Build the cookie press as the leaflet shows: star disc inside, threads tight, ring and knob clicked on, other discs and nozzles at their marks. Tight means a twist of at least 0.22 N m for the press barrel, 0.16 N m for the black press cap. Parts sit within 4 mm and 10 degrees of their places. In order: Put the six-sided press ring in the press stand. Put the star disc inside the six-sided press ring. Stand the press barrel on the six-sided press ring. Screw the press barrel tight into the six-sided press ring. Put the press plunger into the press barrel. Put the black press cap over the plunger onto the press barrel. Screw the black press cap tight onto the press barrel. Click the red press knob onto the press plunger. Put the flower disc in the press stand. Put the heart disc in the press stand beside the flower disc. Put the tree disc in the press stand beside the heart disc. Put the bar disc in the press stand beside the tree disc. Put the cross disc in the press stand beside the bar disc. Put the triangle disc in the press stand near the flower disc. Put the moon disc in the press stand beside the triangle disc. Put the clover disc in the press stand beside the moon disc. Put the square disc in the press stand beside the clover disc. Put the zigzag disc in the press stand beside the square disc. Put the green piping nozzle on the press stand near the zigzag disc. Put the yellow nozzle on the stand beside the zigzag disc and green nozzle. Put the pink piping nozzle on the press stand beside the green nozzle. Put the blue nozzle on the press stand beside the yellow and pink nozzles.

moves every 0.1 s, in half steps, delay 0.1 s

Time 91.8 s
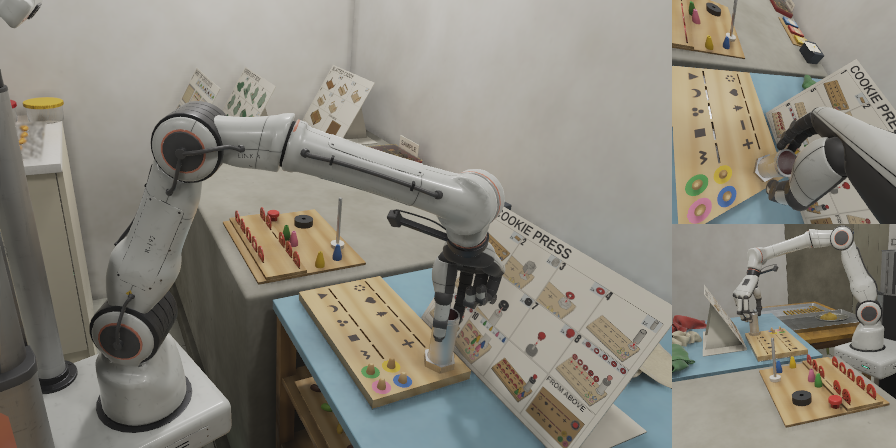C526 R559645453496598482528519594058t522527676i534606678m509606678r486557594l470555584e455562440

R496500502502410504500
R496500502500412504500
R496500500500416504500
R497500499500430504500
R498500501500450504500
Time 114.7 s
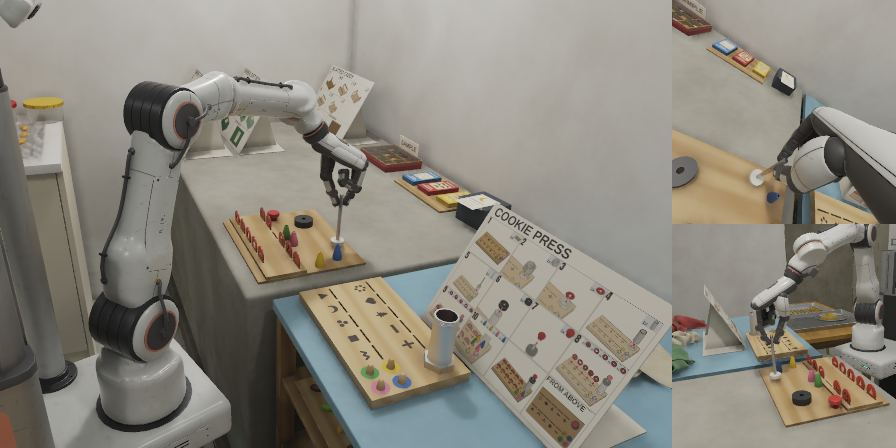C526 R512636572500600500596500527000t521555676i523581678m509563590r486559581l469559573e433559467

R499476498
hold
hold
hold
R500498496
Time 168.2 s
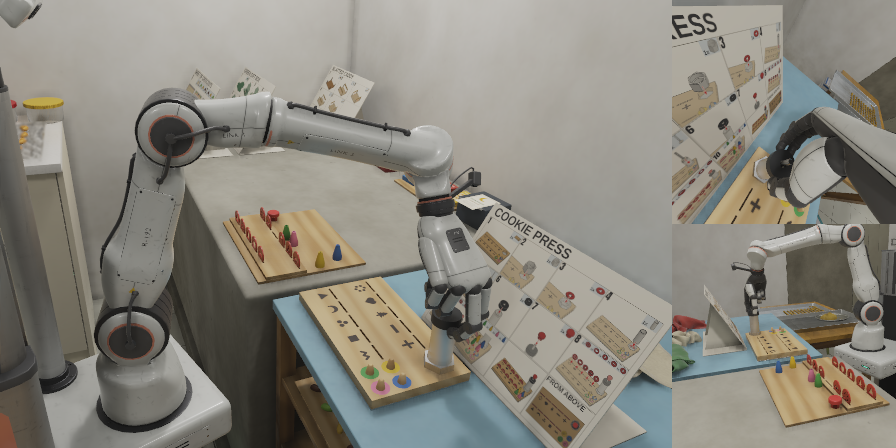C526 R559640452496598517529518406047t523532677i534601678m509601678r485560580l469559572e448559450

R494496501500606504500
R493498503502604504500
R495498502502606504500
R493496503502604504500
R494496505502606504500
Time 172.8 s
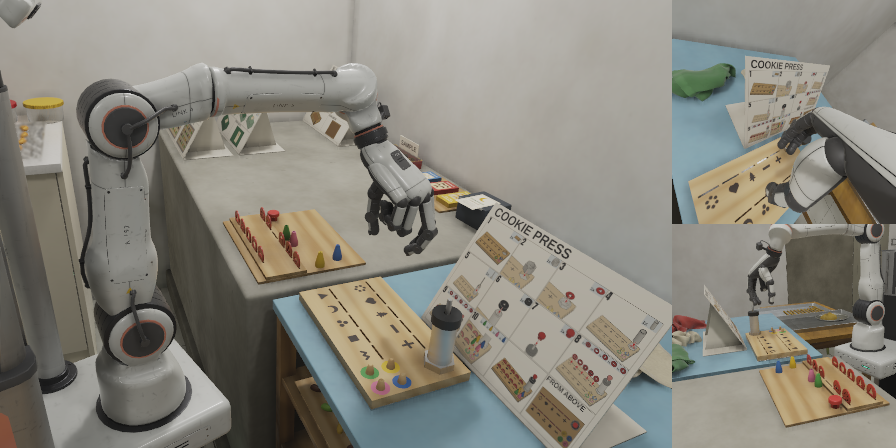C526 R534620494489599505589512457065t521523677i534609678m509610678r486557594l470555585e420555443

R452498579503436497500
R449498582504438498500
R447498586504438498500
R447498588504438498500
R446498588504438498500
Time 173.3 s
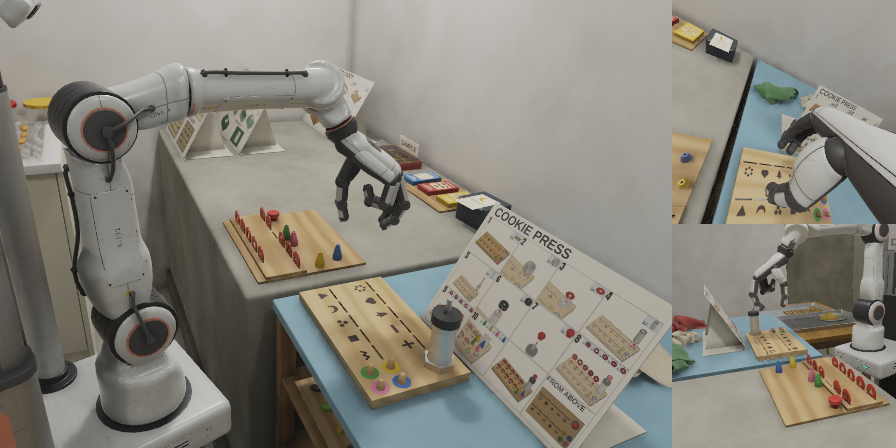C526 R520620517491600498598510515065t521523677i534609678m509610678r486557594l470555585e416555439

R445500591505440498500
R443500592505442498500
R445500591506446499500
R444498594506446499500
R443498592506446499500
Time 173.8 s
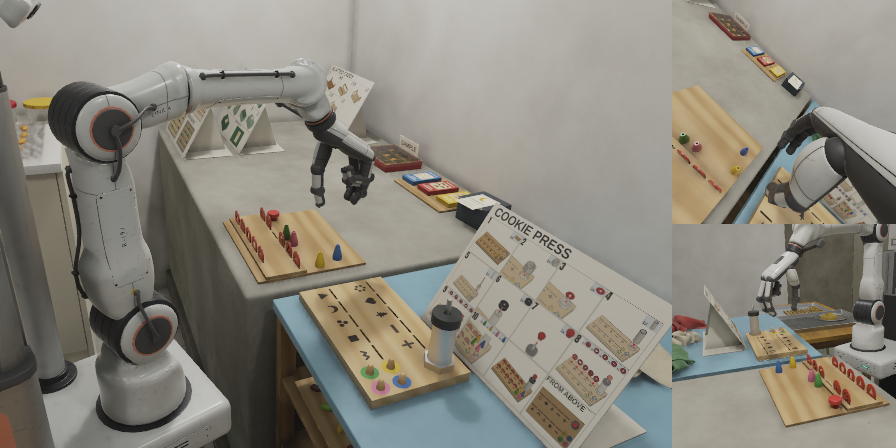C526 R505621541495600494576507565065t521523677i534609678m509610678r486557594l470555585e419555442

R443502592504448500500
R445508591505450502500
R445516591505450502500
R447524588507452501500
R447532588507452501500
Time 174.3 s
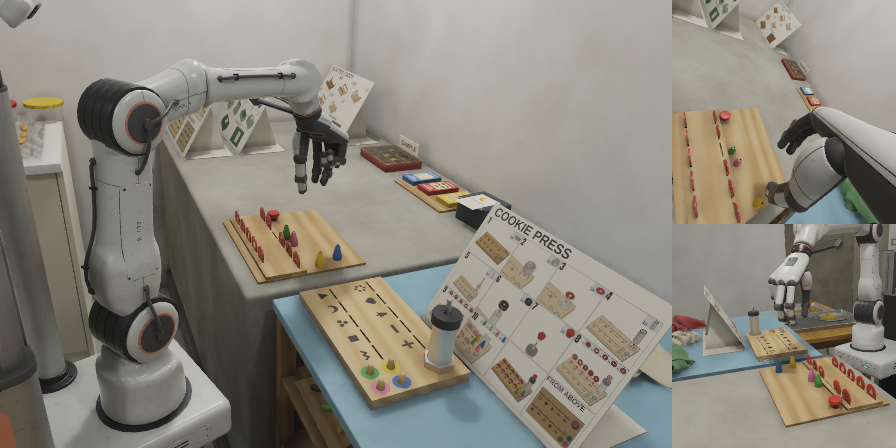C526 R490623567499600494536506593065t521523677i534609678m509610678r486557594l470555585e426555452

R449542582505454502500
R452552579505458502500
R455560575506460504500
R456564573506460504500
R456566573505460502500
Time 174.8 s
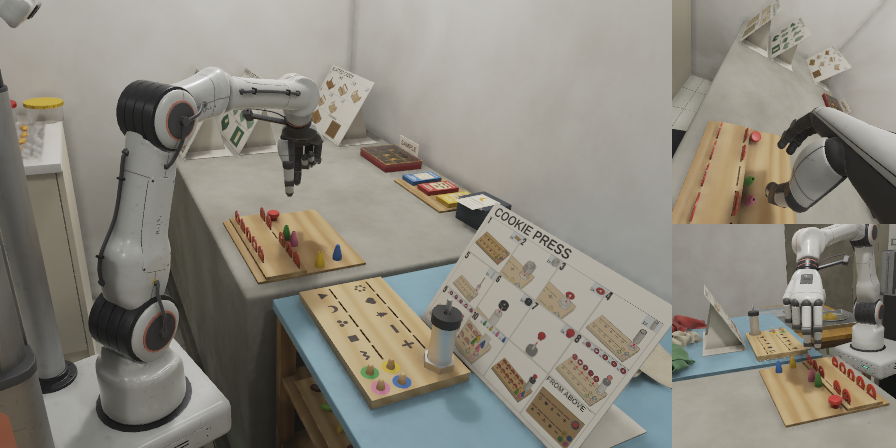C526 R476637589501600496494504600065t521523677i534609678m509610678r486557594l470555585e435560470

R456566573505462502500
R459564569505464502500
R463560563506466504500
R473550543505476502500
R484538523503486503500
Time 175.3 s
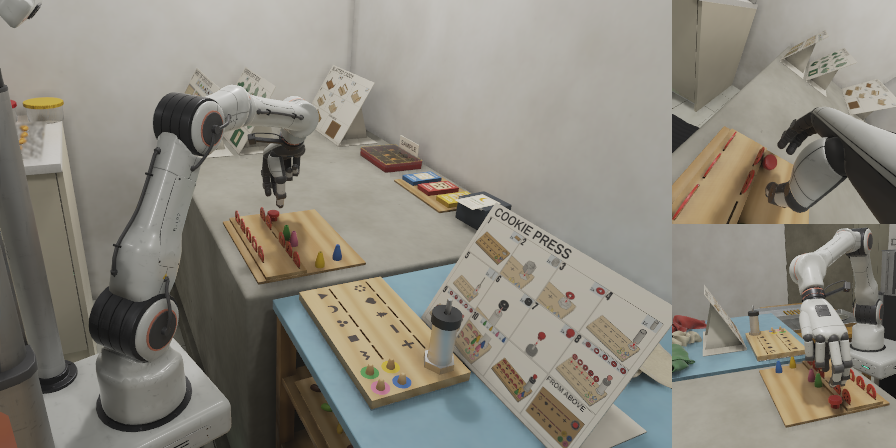C526 R465654608501600498461502592065t521523677i534609678m509610678r486557594l470555585e441569488

R494520507
hold
R501500497503500501500
R501498497
hold
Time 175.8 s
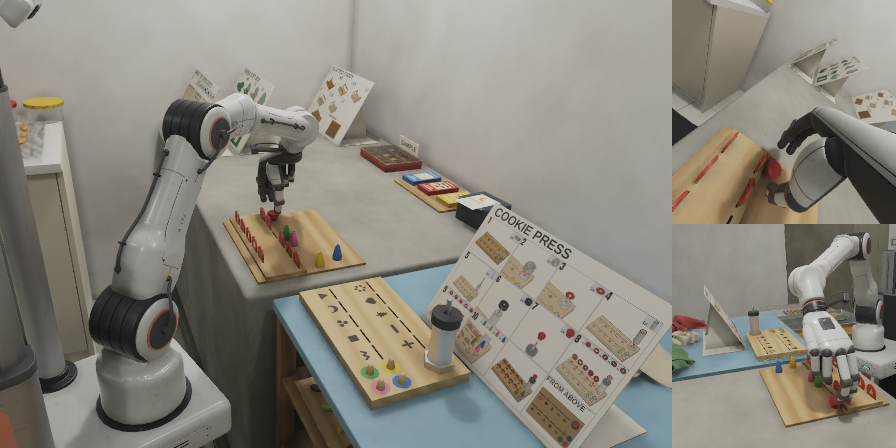C526 R463658610500600500457501590065t521523677i534609678m509610678r486557594l470555585e441571489

hold
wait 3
R502498495
hold
hold
hold
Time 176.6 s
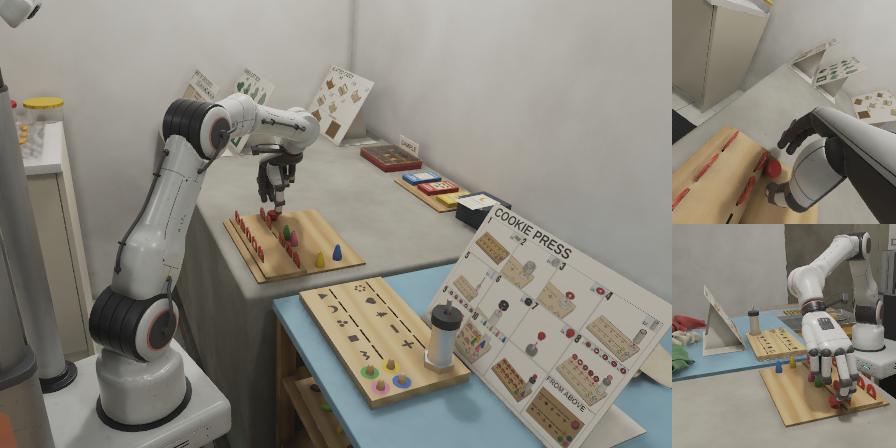C526 R464658609500600500457500590065t521523677i534609678m509610678r486557594l470555585e441570489

R501518497499500498500t500505500i500495500m500495500
R503536497
R503534497i500495500m500495500
R501520497t500504500i500495500m500495500
R501508497i500495500m500495500
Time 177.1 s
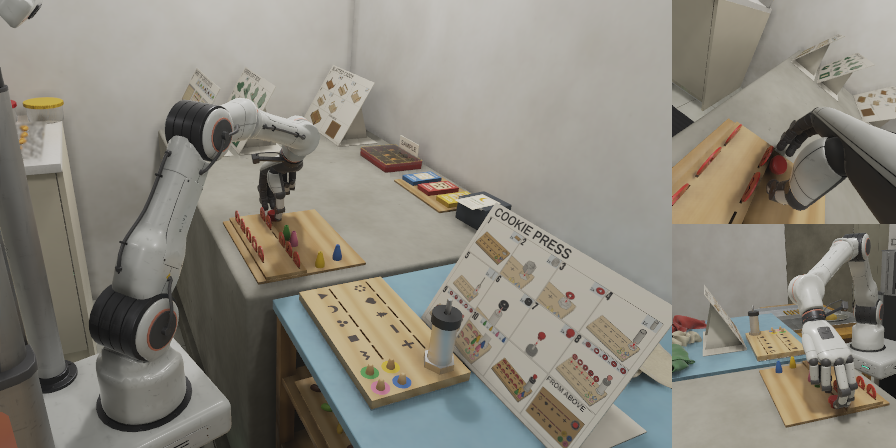C526 R464665609501600499457501590054t522528677i534603678m509603678r486557594l470555585e442572491

R499502498t500504500i500495500m500495500
Rt500504500i500495500m500495500
Rt500504500i500495500m500495500
Rt500504500i500495500m500495500
Rt500504500i500495500m500495500
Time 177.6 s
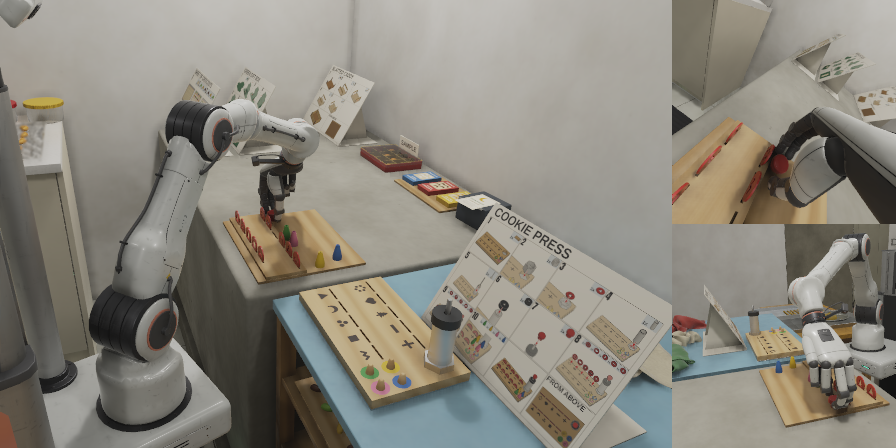C526 R464666609501600499457501590039t522534677i534595678m509595678r486557594l470555585e442572491

Rt499504500i500495500m500495500
Rt499505500i500495500m500495500
Rt500505500i500495500m500495500
Rt500505500i500495500m500495500
Rt500501500i500499500m500499500
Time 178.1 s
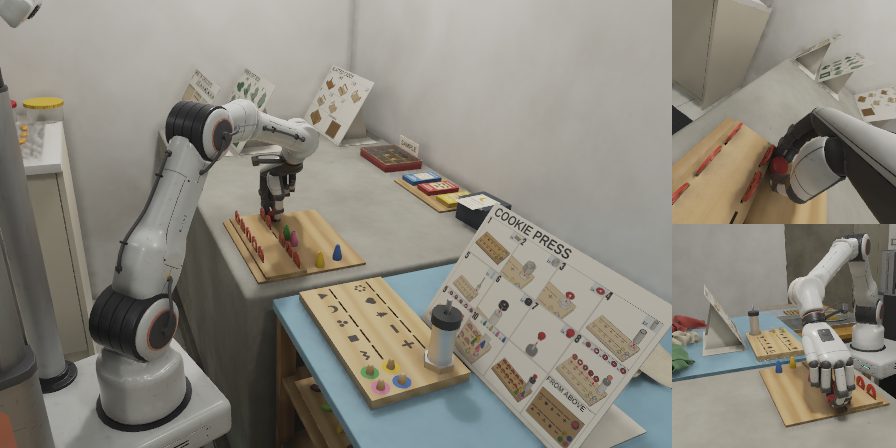C526 R464666609501600499457501590028t521539677i534588678m509588678r486557594l470555585e442572491

Rt501514496i499494498m500495497r500500498l500501498
Rt503528491i498488495m499489494r500500496l501500496
R500494496t504536487i497483494m499484493r500500496l501501496
R500482496m499484493r500500496l501501496
R499472498t503534488i497482494m500483493r500500496l501501496
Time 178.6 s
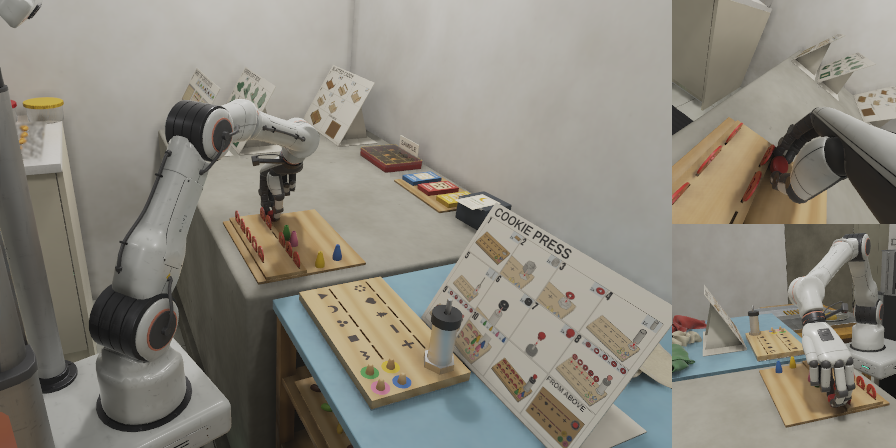C526 R464664609501600499457501590024t522543676i534588678m508588677r486557589l470556580e442571490

R499464498r500500496
R499464498r500501496l500501497
R501476497r500501496l500501497
hold
Rr499501496l500501497
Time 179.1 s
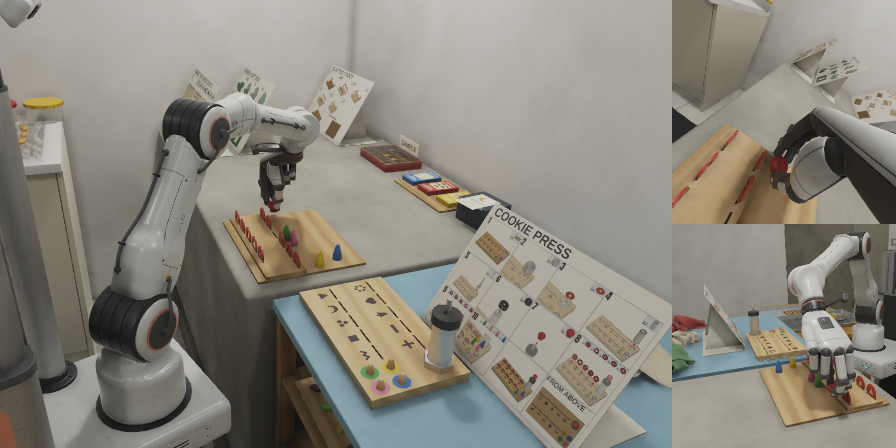C526 R465658609501600499457501590024t522542676i534587678m509588677r487558583l470558575e441570489

R499498498
hold
Rr500502499l500501499
R500494496
R504480489500502500500
R510464478500504500500r499502499
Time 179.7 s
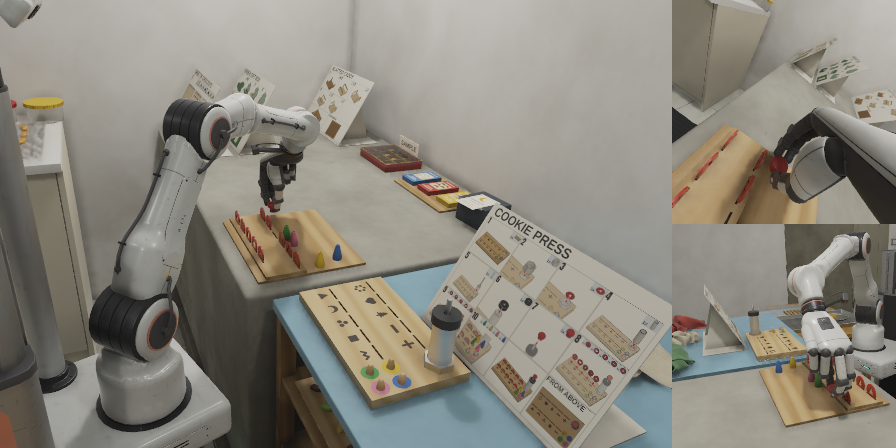C526 R465658609501600499457501590024t522542676i534587678m509588677r486560580l469560573e441570489

R522450457500510500500
R536440440500514500500
R544432427500516500500
R544432423500516500500
R542434424500516500500
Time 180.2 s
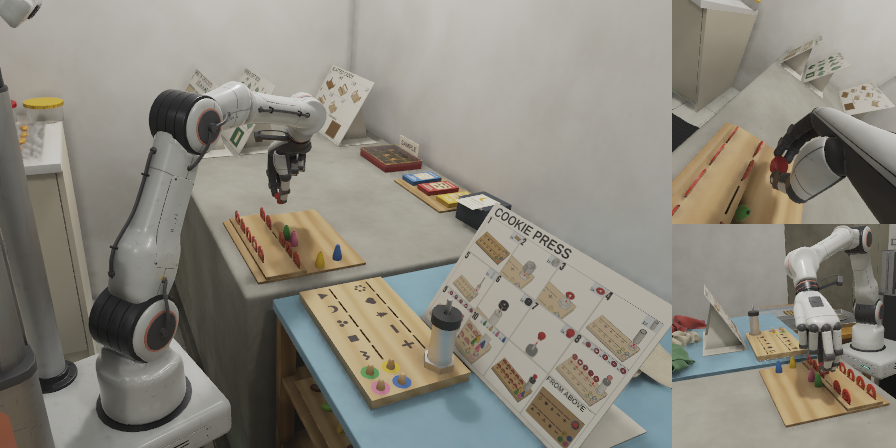C526 R473643595501600500468500595024t522542676i534587678m509588677r485561580l469560572e438562473

R544434423497516499500
R548436421497518499500
R549442419498520501500
R551450413498520501500
R552458411497522499500
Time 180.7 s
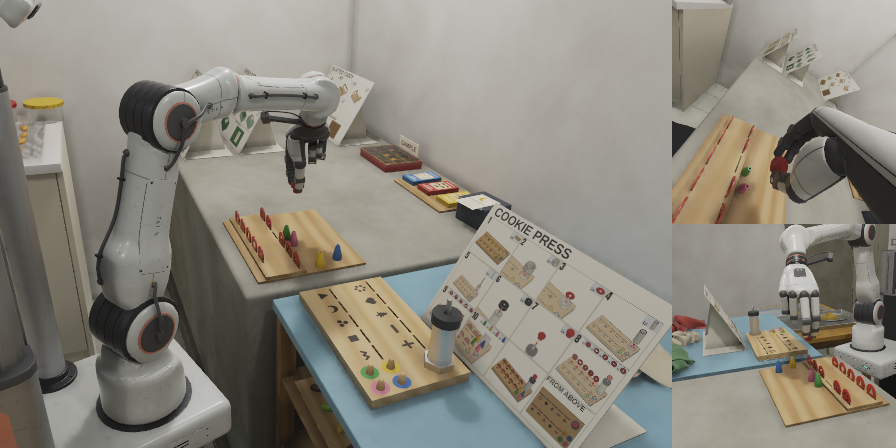C526 R486626574501600501485499599024t522542676i534587678m509587677r485561580l469560572e432557457

R553468408497524499500
R555478407497526499500
R556488406496528500500
R557494404496528500500
R556498406497528499500
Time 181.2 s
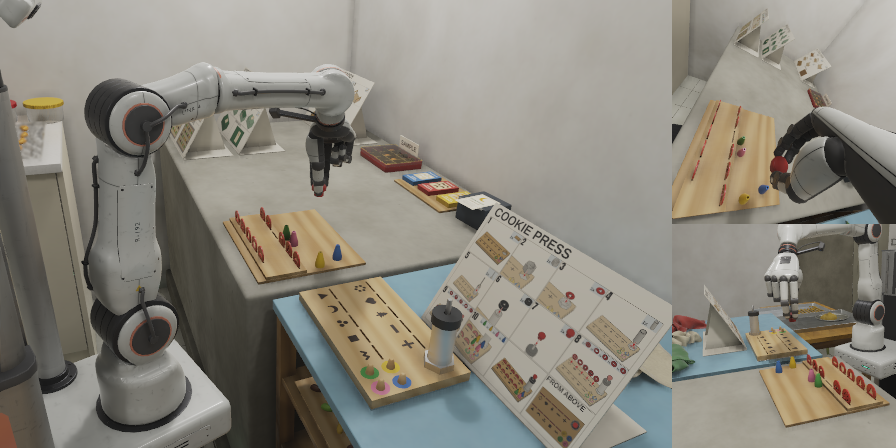C526 R501620549501600501509499600024t522542676i534587678m509587677r485561580l469560572e424555446

R556500406497528499500
R555500407497528499500
R556500405497528497500
R556498405497528497500
R557498404497530499500
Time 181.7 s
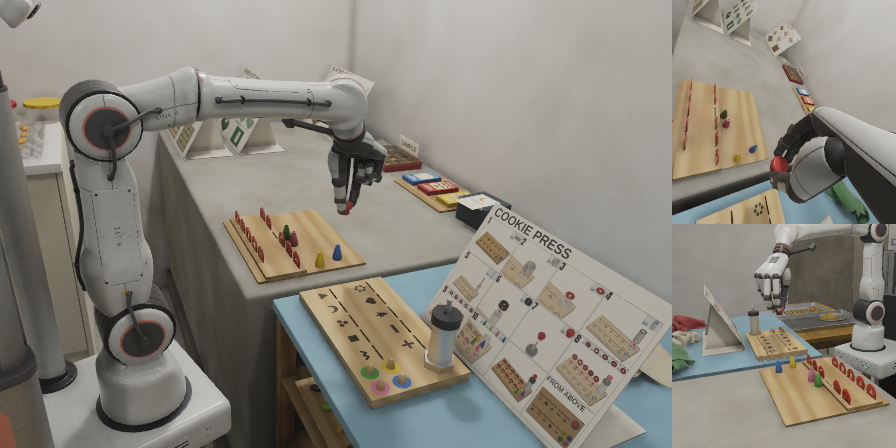C526 R516620524501600501535499594024t522542676i534587678m509587677r485561580l469560572e416555441

R556500406497528499500
R556500406497528497500
R558500406497528497500
R558500406497530499500
R558500406497530499500
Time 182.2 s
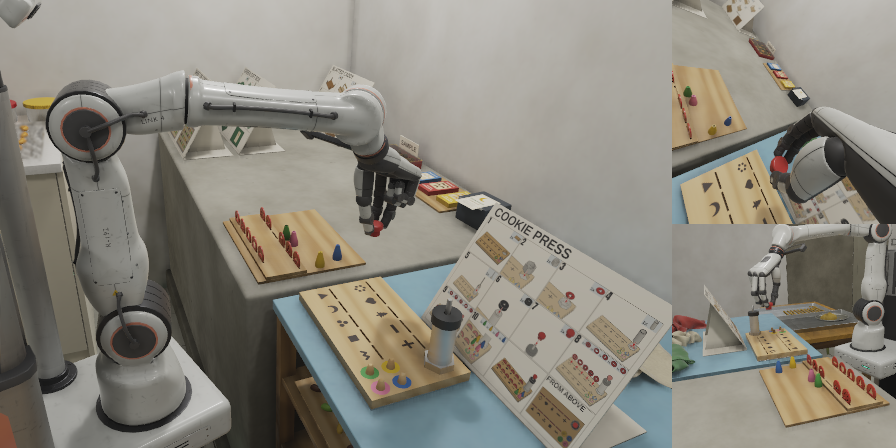C526 R531620498502600500559499581024t522542676i534587678m509587677r485561580l469560572e415555442

R556500406497528499500
R557500404497528497500
R557500404497530497500
R556500406497530499500
R556500406497528499500
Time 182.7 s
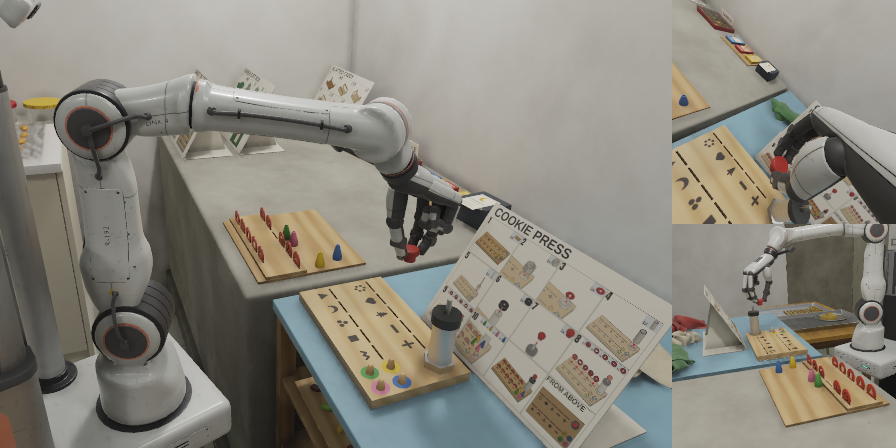C526 R546620473502600500579499562024t522542676i534587678m509587677r485561580l469560572e420555443

R555500409497528497500
R551502418498526496500
R533510443499518498500
R519518469497510499500
R508514488
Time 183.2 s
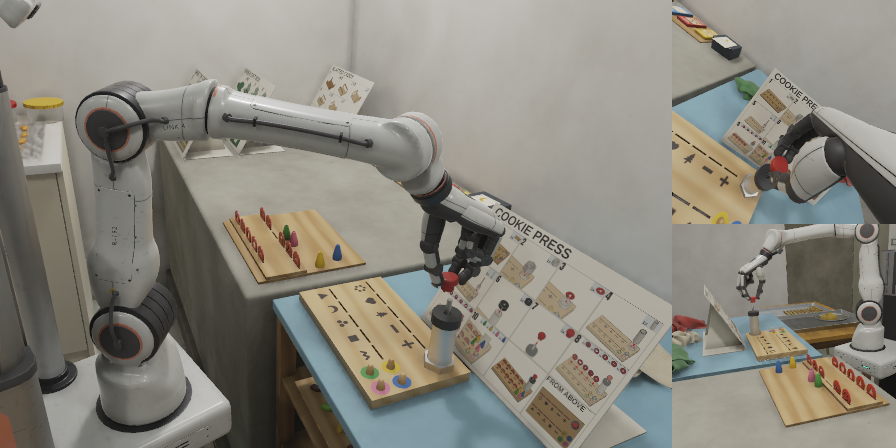C526 R559622453502600500590498544024t522542676i534587678m509587677r485561580l469560572e427555443

hold
hold
hold
hold
hold
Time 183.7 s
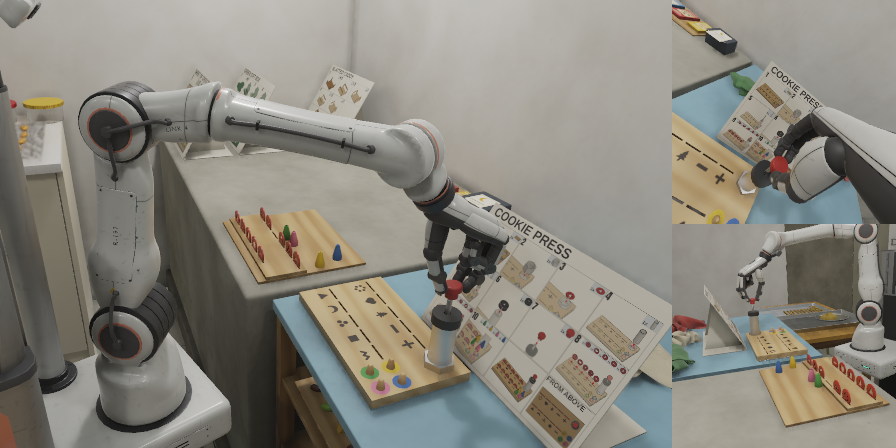C526 R559623452503600498590498543024t522542676i534587678m509587677r485561580l469560572e427555443

R498500501
R499500503
R499500503
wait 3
R498502501
R499506503
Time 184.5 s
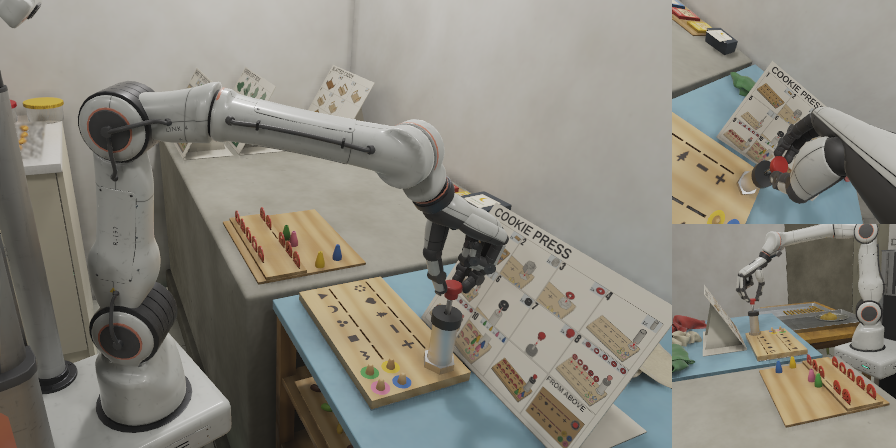C526 R559623453503600498590498543024t522542676i534587678m509587677r485561580l469560572e426555443

R501508502
R500510500
R497510499
R497510499
R498510501
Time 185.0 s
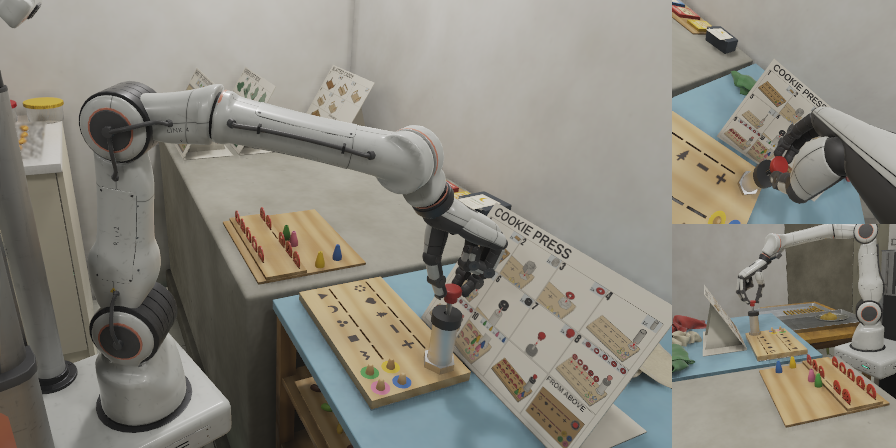C526 R559626453503600498590498543024t522542676i534587678m509587677r485561580l469560572e427555443

R500510500i496481493
hold
hold
hold
R498508501
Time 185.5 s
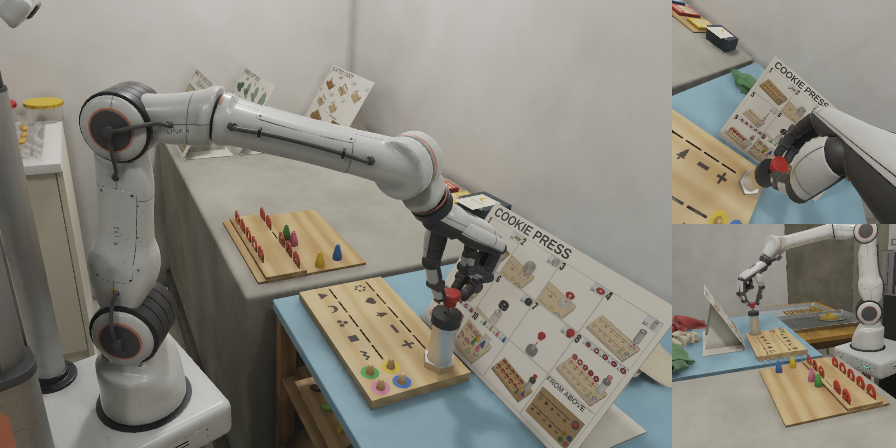C526 R559628453503600498590498543024t522542676i534587678m509587677r485561580l469560572e427555443

R498514501
R498518501
R498524501
R498526501
R500526500i497483494m499484493
